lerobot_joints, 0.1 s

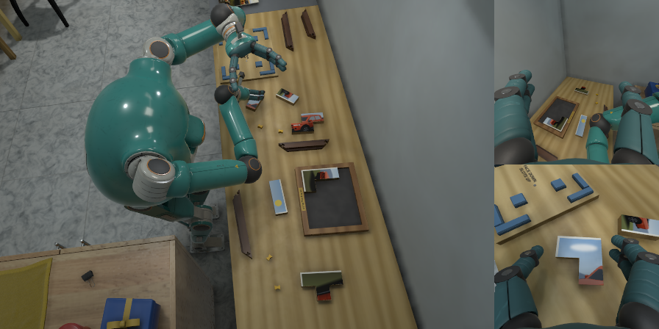R joints 79 4 -70 100 -156 72 -45, 369 274 55, 40 59 -70, 86 -50 7, 102, tips 0 -60 146, 12 59 146, -12 59 147. L joints 83 52 -14 134 -102 59 -63, 389 -26 471, 34 -93 -15, -94 -34 -6, 126, tips 0 75 145, 12 -74 147, -12 -74 147. Torso joints 438. Base. Camera 335 -720 1228, -1 48 -87, 99 -11 -7
{"right_j1.pos": 79.2, "right_j2.pos": 3.9, "right_j3.pos": -70.5, "right_j4.pos": 99.6, "right_j5.pos": -156.1, "right_j6.pos": 71.9, "right_j7.pos": -44.9, "right_grip.pos": 81, "right_thumb_x.pos": 0.0, "right_thumb_y.pos": -60.2, "right_thumb_z.pos": 145.6, "right_index_x.pos": 11.5, "right_index_y.pos": 59.0, "right_index_z.pos": 146.4, "right_middle_x.pos": -11.5, "right_middle_y.pos": 58.9, "right_middle_z.pos": 146.5, "left_j1.pos": 83.3, "left_j2.pos": 51.7, "left_j3.pos": -14.0, "left_j4.pos": 133.6, "left_j5.pos": -102.4, "left_j6.pos": 58.5, "left_j7.pos": -63.4, "left_grip.pos": 100, "left_thumb_x.pos": 0.0, "left_thumb_y.pos": 75.1, "left_thumb_z.pos": 145.4, "left_index_x.pos": 11.5, "left_index_y.pos": -74.1, "left_index_z.pos": 146.5, "left_middle_x.pos": -11.5, "left_middle_y.pos": -74.1, "left_middle_z.pos": 146.5, "t1.pos": 437.5, "forward.pos": 0.0, "left.pos": 0.0, "turn_left.pos": 0.0}

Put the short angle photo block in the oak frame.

{"right_j1.pos": 79.0, "right_j2.pos": 4.0, "right_j3.pos": -70.7, "right_j4.pos": 99.2, "right_j5.pos": -156.3, "right_j6.pos": 71.3, "right_j7.pos": -45.0, "right_grip.pos": 81, "right_thumb_x.pos": 0.0, "right_thumb_y.pos": -60.4, "right_thumb_z.pos": 145.5, "right_index_x.pos": 11.5, "right_index_y.pos": 58.9, "right_index_z.pos": 146.7, "right_middle_x.pos": -11.5, "right_middle_y.pos": 59.2, "right_middle_z.pos": 146.8, "left_j1.pos": 83.3, "left_j2.pos": 51.7, "left_j3.pos": -14.0, "left_j4.pos": 133.5, "left_j5.pos": -102.4, "left_j6.pos": 58.5, "left_j7.pos": -63.4, "left_grip.pos": 100, "left_thumb_x.pos": 0.0, "left_thumb_y.pos": 75.2, "left_thumb_z.pos": 145.4, "left_index_x.pos": 11.5, "left_index_y.pos": -74.1, "left_index_z.pos": 146.5, "left_middle_x.pos": -11.5, "left_middle_y.pos": -74.1, "left_middle_z.pos": 146.5, "t1.pos": 437.5, "forward.pos": 0.2, "left.pos": 0.1, "turn_left.pos": 0.0}
